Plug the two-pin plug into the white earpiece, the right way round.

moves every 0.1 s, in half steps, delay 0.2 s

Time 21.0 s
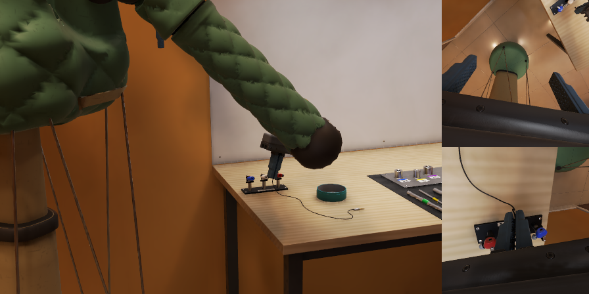C514 R536635686474595480414468459004e548576571 L466534694500600500581500442110e387383718

R497496508472502498500e495490569
R494498508484502499500
R492500512
R493500507498500499500
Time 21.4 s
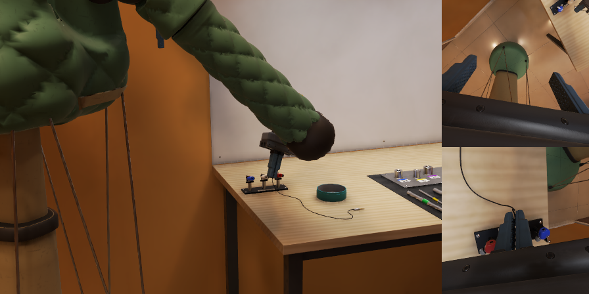C514 R536635687474588461414460469004e547574583 L466534694500600500581500442110e387383718

R495498504
R496498502
hold
hold
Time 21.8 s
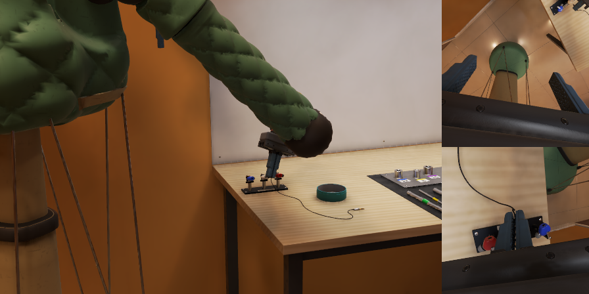C514 R535635689474588459413460470004e546575585 L466534694500600500581500442110e387383718

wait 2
R494496501
R493496503
hold
R497498501
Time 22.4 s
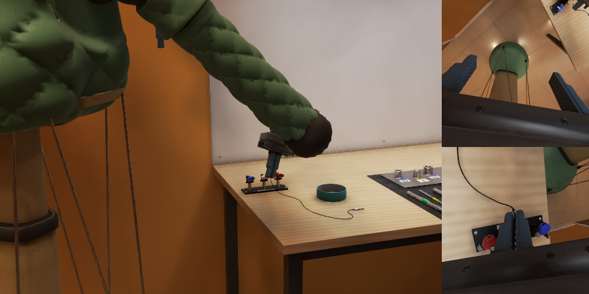C514 R534635689474588460413460470004e546575585 L466534694500600500581500442110e387383718

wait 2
R497496501
R496496502
R496498502
R495498504
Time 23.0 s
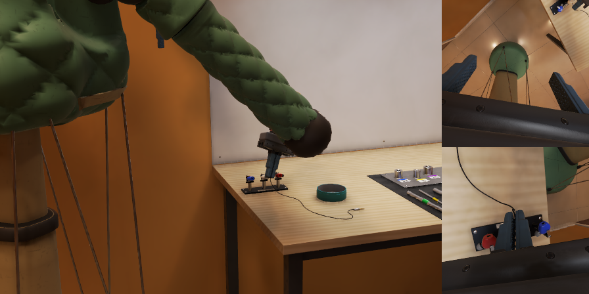C514 R534635690474588460413460470004e546575585 L466534694500600500581500442110e387383718

hold
R495498504502502501500
hold
hold
